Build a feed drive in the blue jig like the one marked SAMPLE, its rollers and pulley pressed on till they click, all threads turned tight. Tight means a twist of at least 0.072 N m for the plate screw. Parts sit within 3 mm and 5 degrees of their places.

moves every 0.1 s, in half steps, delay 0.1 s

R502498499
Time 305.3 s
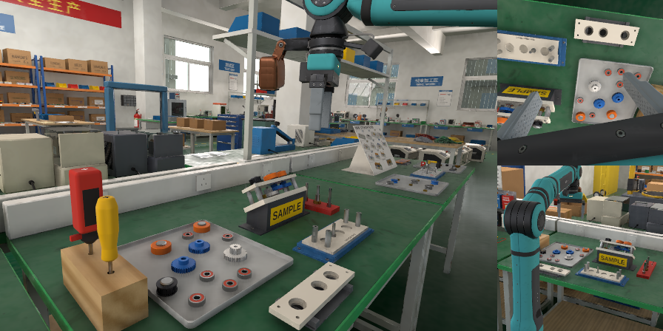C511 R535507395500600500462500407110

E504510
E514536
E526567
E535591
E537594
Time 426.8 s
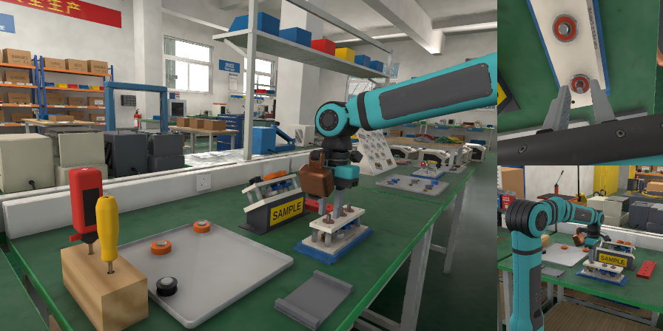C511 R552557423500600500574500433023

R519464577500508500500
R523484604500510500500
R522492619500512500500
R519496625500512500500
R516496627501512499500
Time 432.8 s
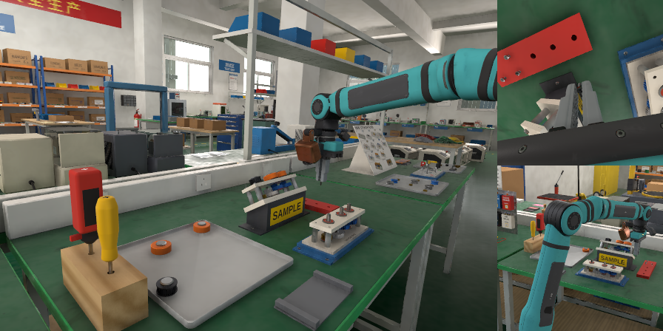C511 R564555477500600500566500425008

R552504386500484500500
R549504390500484500500
R538504415499488499500
R528502440497492500500
R515500469
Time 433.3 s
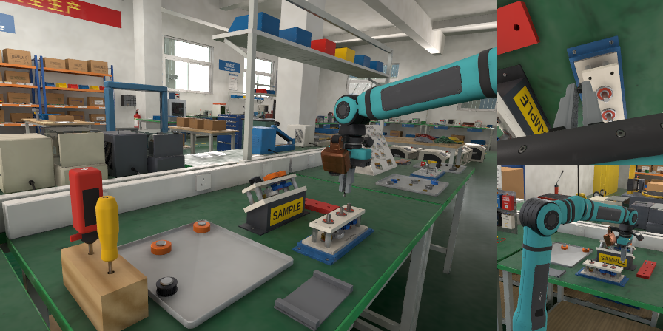C511 R574556455500600500574500432008

hold
hold
hold
R502512496
R503526494
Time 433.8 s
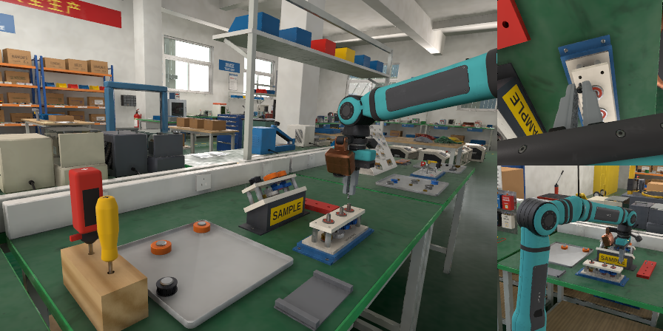C511 R575557454500600499574500433008

R502532496
R503526497
R501518499
R501512499
R500512497
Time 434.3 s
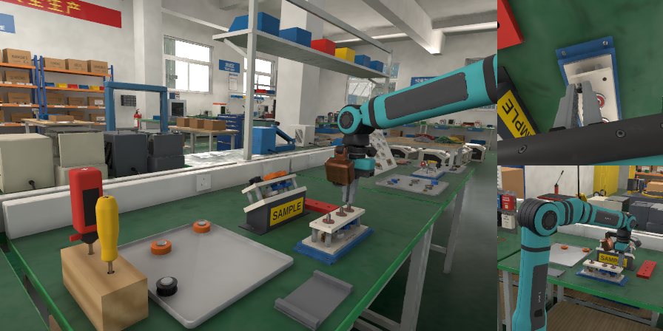C511 R575563454500600499574500433008

R500512497
R500508497
hold
hold
hold
hold
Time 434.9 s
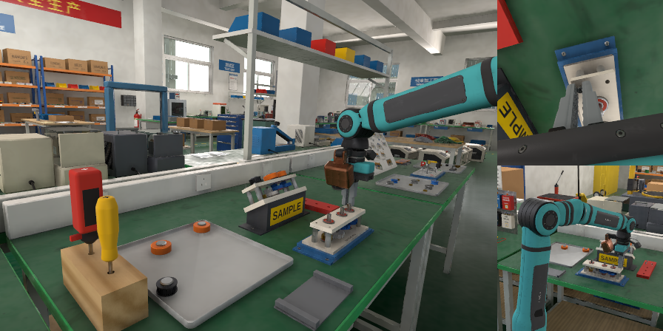C511 R575565454500600500574500433008

R500496497500500500510
R500496497500500500509
hold
hold
R501494499
R501474499
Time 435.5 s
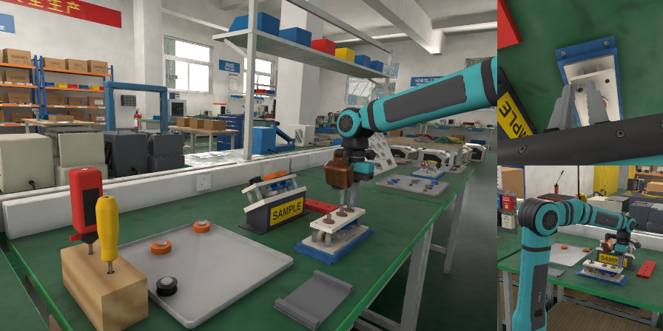C511 R574565454500600499574500433017

R500452500501500499506
R497438508501504499500
R490440522500510500500
R481460547500522500500
R473480570500532500500
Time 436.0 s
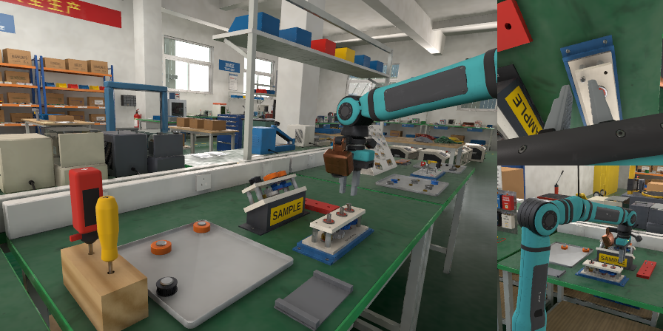C511 R573554456500600500571500430023

R466494584500540500500
R465498589502542501500
R465498589502542501500
R466498590502542501500
R463498592500542500500
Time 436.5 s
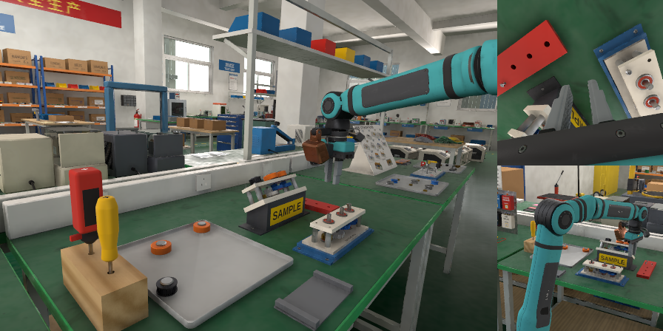C511 R565553476500600500546500411023

R463498593500542500500
R461500596502540501500
R460502601502534501500
R458512605502522500500
R459530604
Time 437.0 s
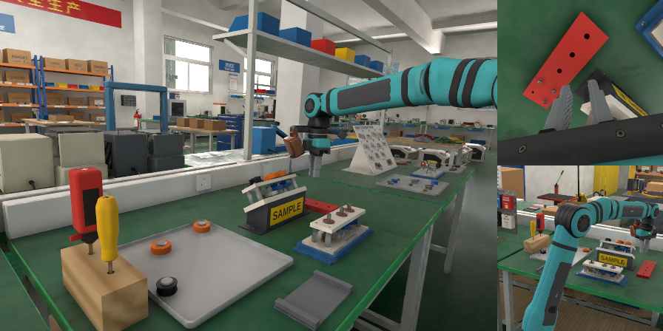C511 R555554502500600499515500401023

R465556584
R476572561
R488568533
R494550517
R497526504
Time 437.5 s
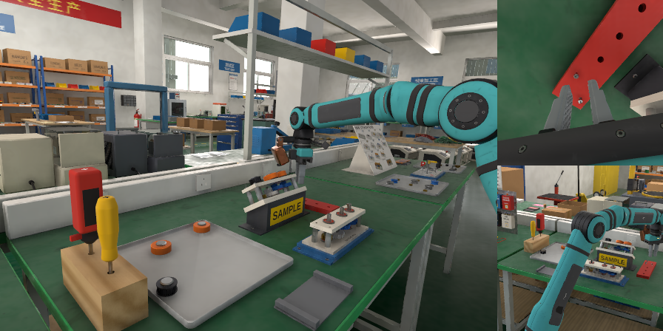C511 R550568516500600499514499401023

R500508500
hold
hold
R502512498
R502528498
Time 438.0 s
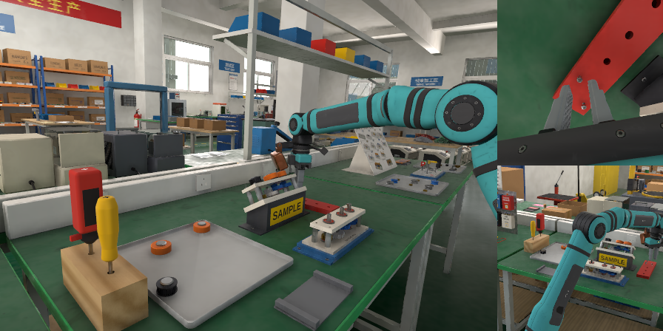C511 R549570516500600500514500401023

R502536498
R500532498
R500520498
R500512498
R502504498
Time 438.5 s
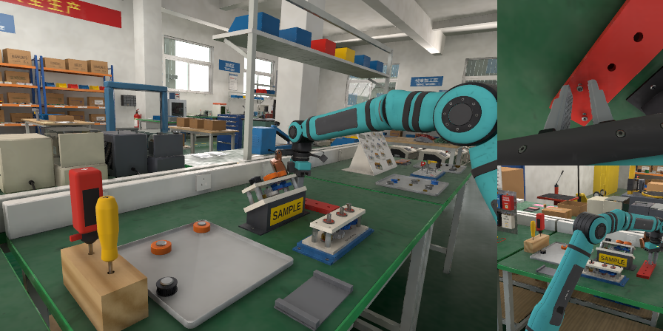C511 R550577516500600500514500401023

hold
hold
R500496498500500500477
hold
hold
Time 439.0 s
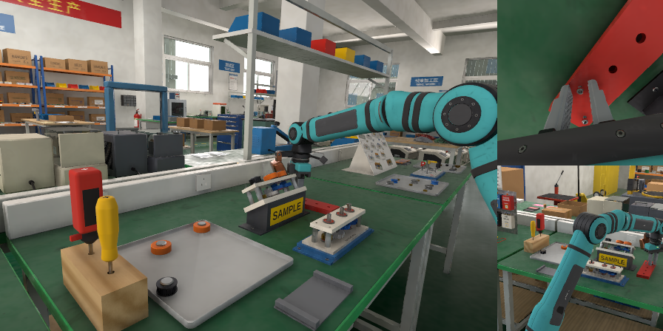C511 R550578516500600500514500401008

hold
R500494498
R500482498
R500466498
R503440496
R505418493
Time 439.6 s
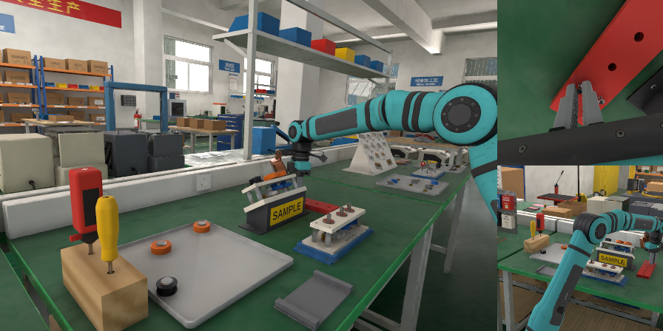C511 R550573516500600500514500401008

R509400481
R515400466
R529422435
R543450409
R552474388500492500500
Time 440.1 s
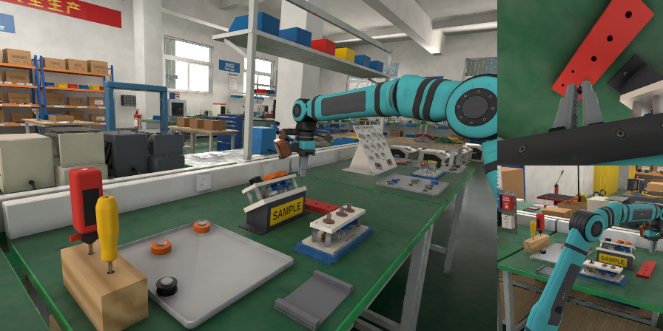C511 R553555509500600500514500401008

R555486382500484500500
R554492383500472500500
R552494386498464500500
R551494387498458500500
R551496388498456499500
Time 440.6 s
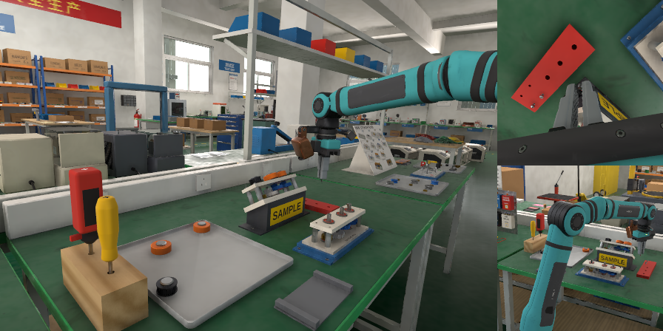C511 R567553480500600500536500407008

R551494389500454500500
R552496389500454500500
R550504391500456500500
R547514397498458499500
R537516417498466499500
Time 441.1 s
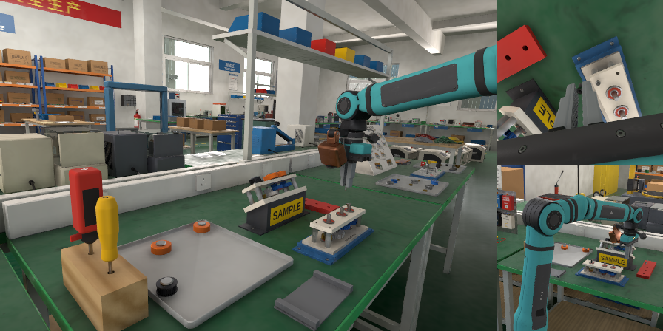C511 R578554455500600500567501425008

R528514442499476499500
R514506469
R506502486500496500500
R502498496
hold
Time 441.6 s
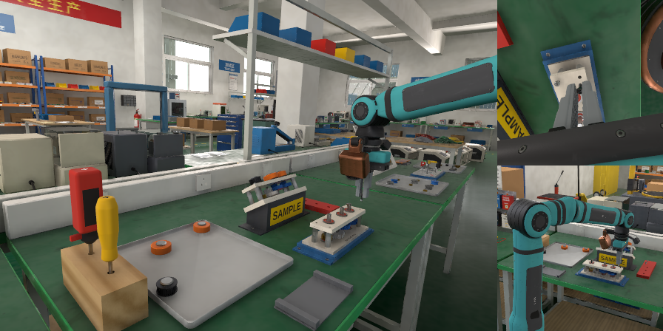C511 R581556447500600500574500433008

hold
R501512499
R500528500
R500534500
R500528497
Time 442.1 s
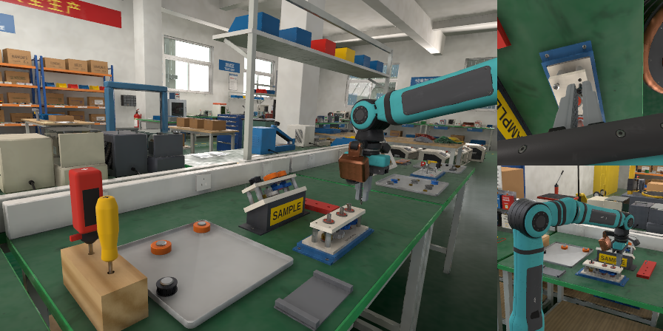C511 R581561448500600500574500433008

R500518497
R500514497
R501512499
R501512499
R501508499
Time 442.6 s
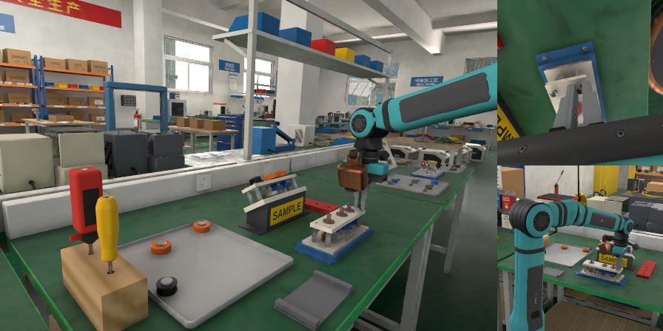C511 R581565448500600500574500433008

hold
hold
R502498496500500500510
R502498496500500500509
hold
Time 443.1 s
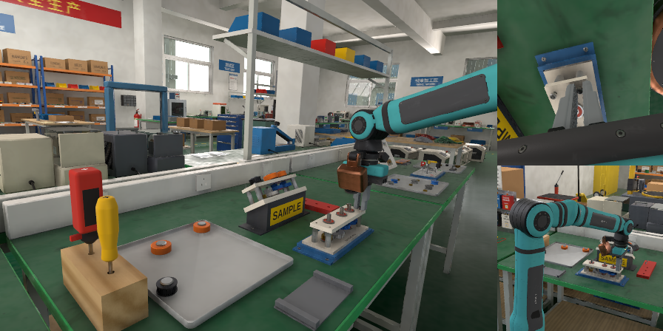C511 R581566447500600500574500433017

R501498499
R501494499
R501472499
R500448500500500500506
R492432510500502500500
R482434525500506500500
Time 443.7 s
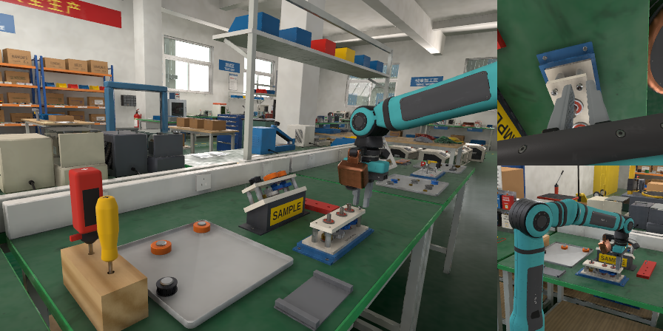C511 R581558448500600500574500433023

R463454555500512500500
R446476580500518500500
R435490599500520500500
R431494606500522500500
R430494607501522501500
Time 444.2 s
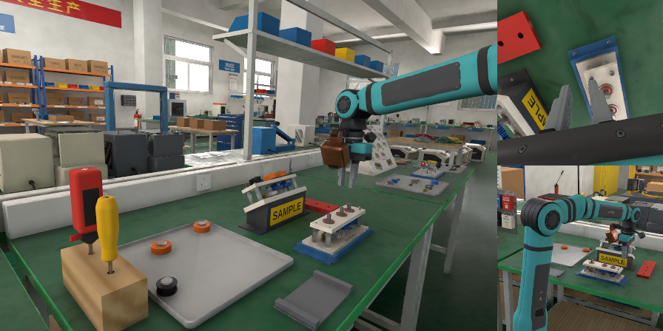C511 R571552464500600499566499425023

R430494605502522501500
R429496607502522501500
R430498607502522501500
R429504606500522500500
R430508605503522499500
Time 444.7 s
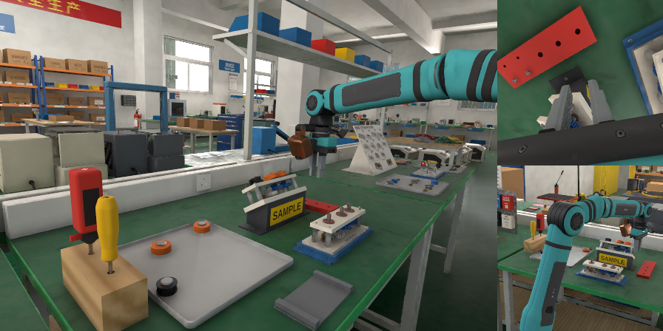C511 R554552490500600499551500414023

R429520605503522499500
R434530601502520501500
R444556584502518501500
R459574563502514501500
R475574535502508501500
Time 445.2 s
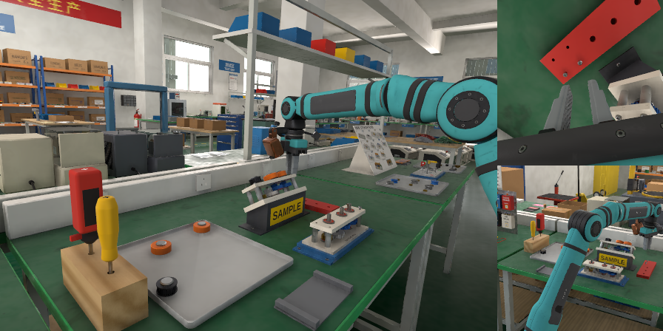C511 R539560513500600500536500407023

R490556515
R499530502
hold
hold
hold
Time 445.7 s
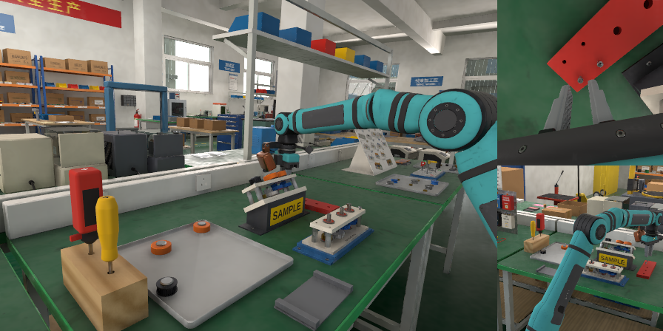C511 R537570516500600500534500406023

R501512498
R501526498
R501534496
R501532496
R501522496
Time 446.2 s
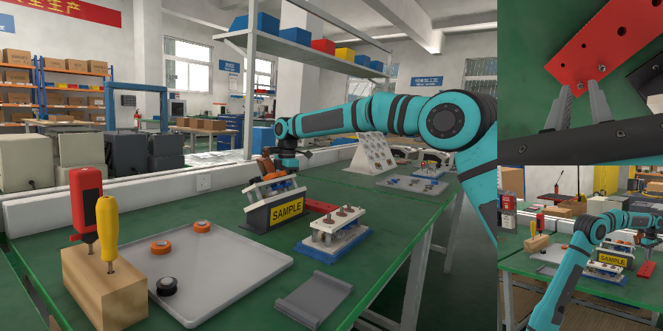C511 R537576516500600500534500406023

R501512498
hold
R501498498
R501498498500500500477
hold
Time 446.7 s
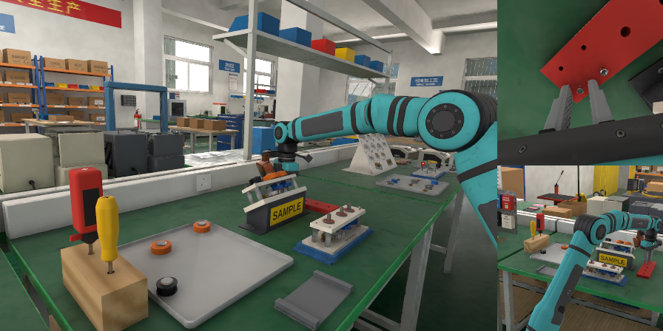C511 R537578516500600500534500406022

hold
hold
R501494498
R501482498
R501466496
R501442496
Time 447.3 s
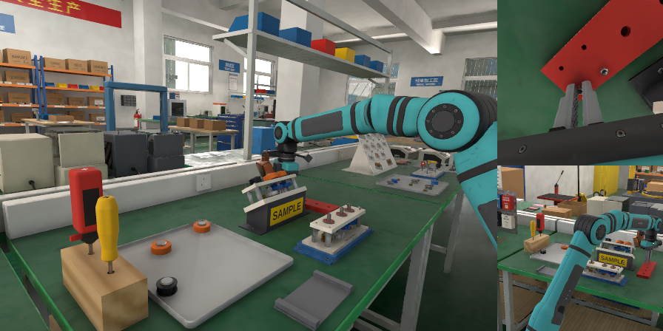C511 R537576516500600500534500406008

R501420496
R505404493
R512402485500498500500
R532420465500496500500
R552442440500492500500
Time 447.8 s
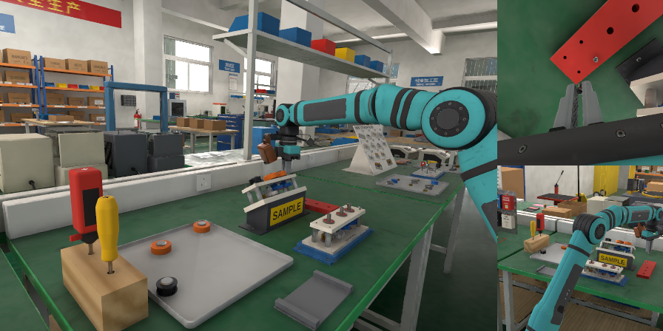C511 R539557513500600500535500406008

R566462416500488500500
R569470400500484500500
R566476393500484500500
R561478389498484499500
R551482385498484499500
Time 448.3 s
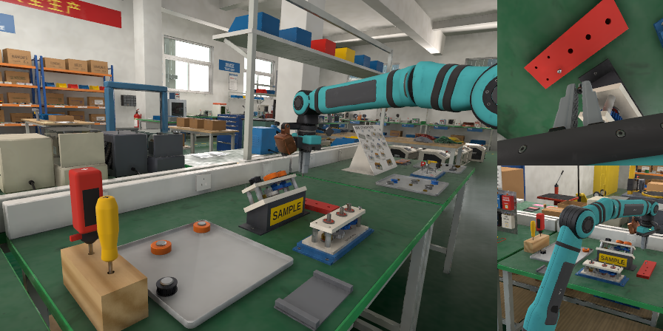C511 R554550492500600500546501411008

R542486380498482499500
R529492377500482500500
R518496374500482500500
R506500374500482500500
R494502373498482499500
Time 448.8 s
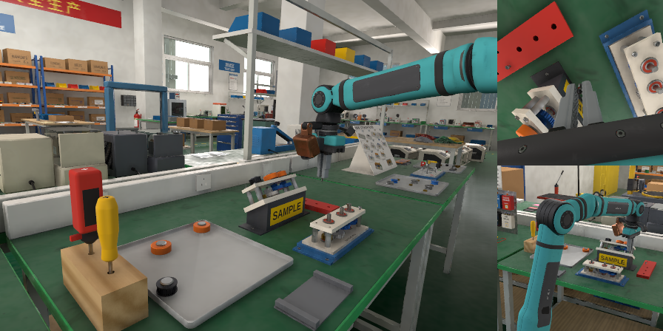C511 R560549464500600501558501419008

R482504374498482499500
R472504375497482500500
R461502379499484502500
R454502382499484502500
R448510388499486501500
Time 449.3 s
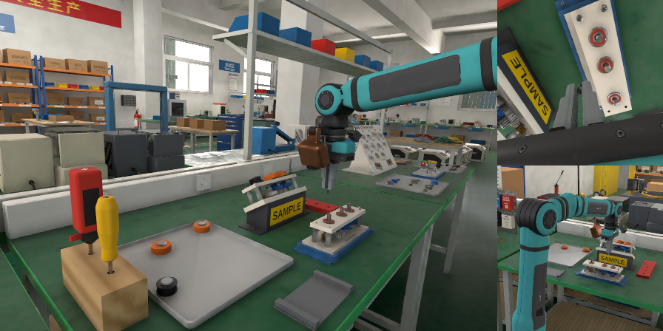C511 R554551438500600500568500427008

R446520400499486501500
R456526425499490501500
R470526451499494501500
R484516477
hold
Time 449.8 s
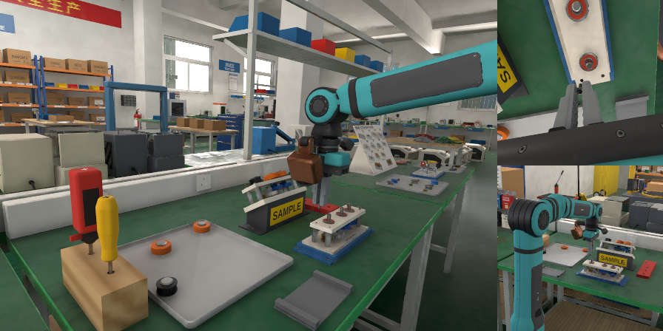C511 R544556420500600500574500433008

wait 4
R501498499
hold
hold
R501514499
R501530499
R501536499
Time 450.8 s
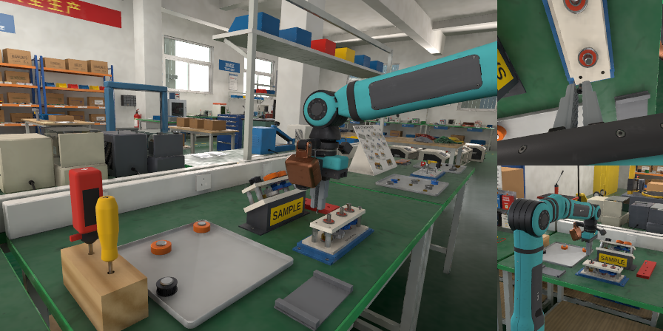C511 R544558420500600500574500433008

R501528499
R503520497
R501514499
R501512499
R500512500
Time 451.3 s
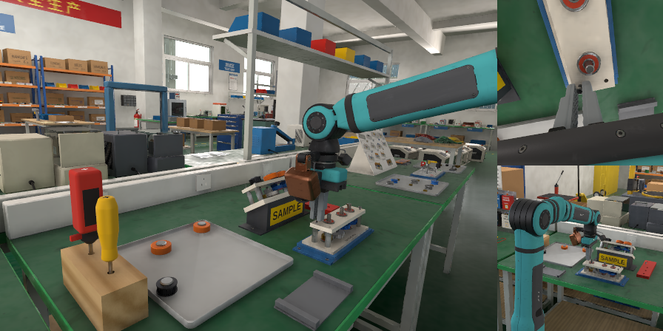C511 R544565420500600500574500433008

hold
R501502499
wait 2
R501500499
R501500499500500500510
R501500499500500500509
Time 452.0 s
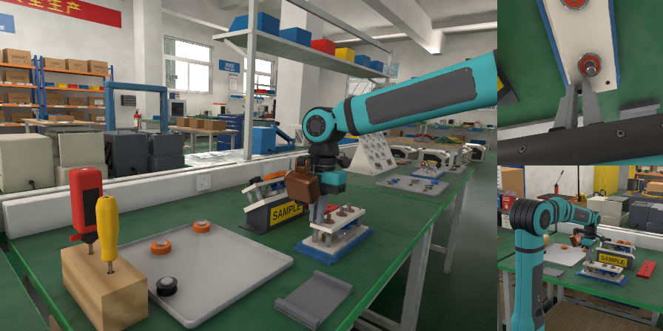C511 R544565420500600500574500433008

R501498499
hold
R501492499
R501474499
R503452500500500500506
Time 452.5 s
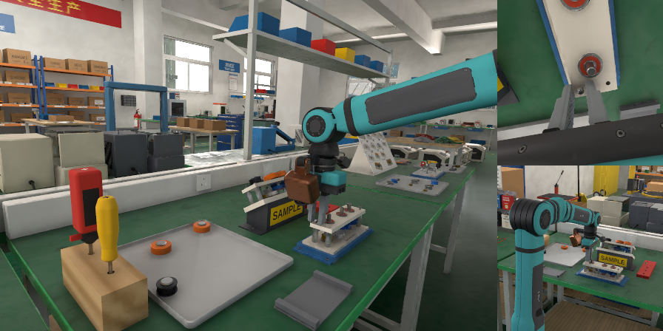C511 R544564420500600500574500433017

R510436508500504500500
R519436521500510500500
R536456545501522499500
R551476565501532499500
R558492578500540500500
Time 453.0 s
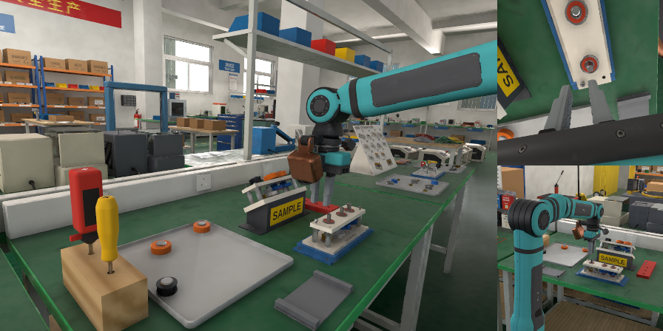C511 R549553427500600500565500424023

R557496584500542500500
R551496586500544500500
R543496588501544498500
R536496588503542499500
R530496587503542499500
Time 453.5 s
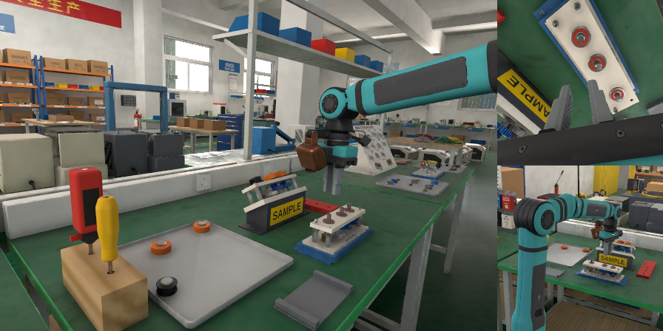C511 R560553445500600499539499408023

R523496586503542499500
R515496586501544498500
R507498586500544500500
R501496585502544500500
R493496584502542500500
